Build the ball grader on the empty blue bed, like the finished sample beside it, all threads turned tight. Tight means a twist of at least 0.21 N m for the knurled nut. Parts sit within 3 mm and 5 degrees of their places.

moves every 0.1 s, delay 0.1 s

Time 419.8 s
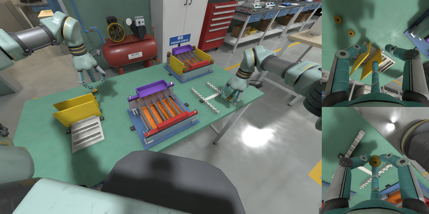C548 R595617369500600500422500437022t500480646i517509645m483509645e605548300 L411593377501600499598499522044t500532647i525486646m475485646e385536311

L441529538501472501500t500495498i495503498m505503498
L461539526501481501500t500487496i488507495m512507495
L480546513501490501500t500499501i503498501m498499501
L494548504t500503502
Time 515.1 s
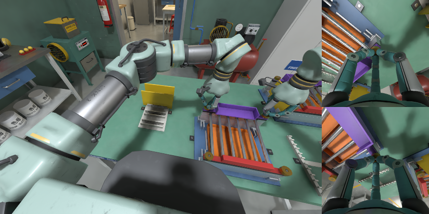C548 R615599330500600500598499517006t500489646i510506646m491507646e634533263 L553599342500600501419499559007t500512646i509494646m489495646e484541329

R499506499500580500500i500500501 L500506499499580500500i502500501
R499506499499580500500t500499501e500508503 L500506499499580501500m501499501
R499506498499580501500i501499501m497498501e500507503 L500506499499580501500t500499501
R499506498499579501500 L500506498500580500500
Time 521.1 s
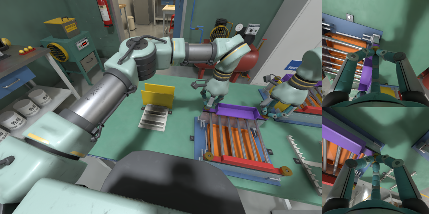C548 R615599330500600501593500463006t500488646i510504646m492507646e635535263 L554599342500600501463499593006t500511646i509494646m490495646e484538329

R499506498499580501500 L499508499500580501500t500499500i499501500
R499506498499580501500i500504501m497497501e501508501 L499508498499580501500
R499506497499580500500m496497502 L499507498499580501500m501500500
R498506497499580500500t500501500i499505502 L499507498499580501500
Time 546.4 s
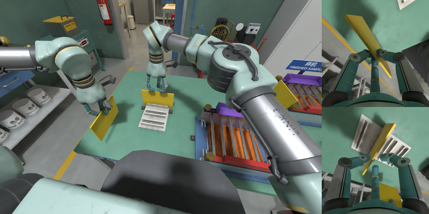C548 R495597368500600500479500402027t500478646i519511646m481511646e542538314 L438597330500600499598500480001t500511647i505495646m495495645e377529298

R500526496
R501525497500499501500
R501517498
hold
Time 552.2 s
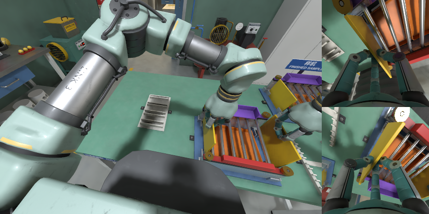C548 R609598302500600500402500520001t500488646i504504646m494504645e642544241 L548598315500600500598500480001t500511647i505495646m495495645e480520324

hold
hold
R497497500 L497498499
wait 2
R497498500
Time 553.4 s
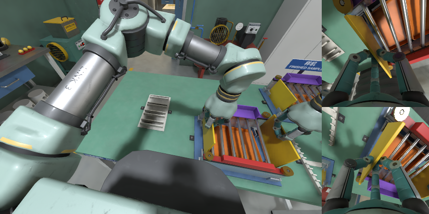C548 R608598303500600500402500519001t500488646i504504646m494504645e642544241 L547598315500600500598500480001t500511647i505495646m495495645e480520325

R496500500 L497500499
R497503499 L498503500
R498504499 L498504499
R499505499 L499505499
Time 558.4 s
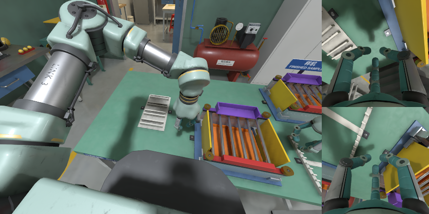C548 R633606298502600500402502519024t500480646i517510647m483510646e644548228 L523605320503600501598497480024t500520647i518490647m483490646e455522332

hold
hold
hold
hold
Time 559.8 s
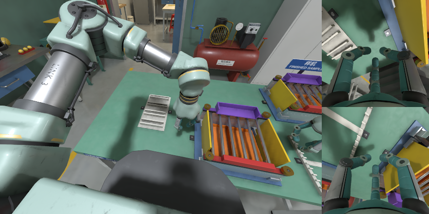C548 R633606298502600500402502519024t500480646i517510647m483510646e644548228 L523605320503600501598497480024t500520647i518490647m483490646e455522332

done
